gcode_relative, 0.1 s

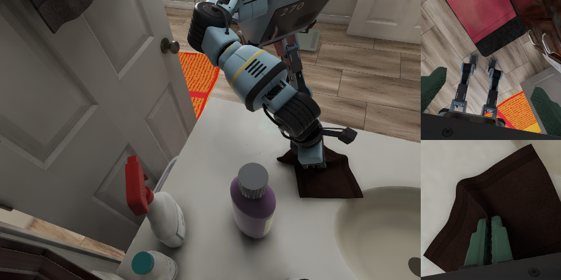R 670 -308 21, 24 36 -90, 83 -56 0, 5. L 401 0 265, 0 0 -100, 0 -100 0, 110. Camera 870 -619 620, -55 10 -83, 37 92 -13

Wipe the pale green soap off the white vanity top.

T1 G91 G1 X-10.8 Y2.0 Z0.0 A0.0 B0.0 C0.0 S6.0
